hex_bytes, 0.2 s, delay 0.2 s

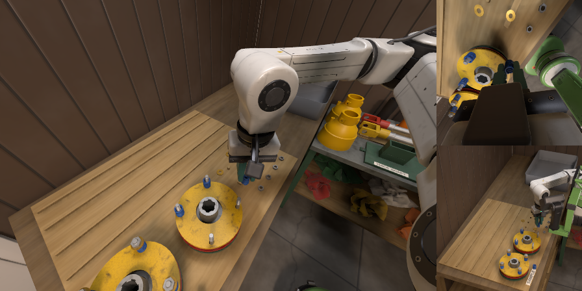R 69 327 236, 0 100 0, 100 0 2, 19. Base. Camera 1302, 0 70 72, 100 0 0

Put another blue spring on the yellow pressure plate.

62F6A979D800800800FFF800800800
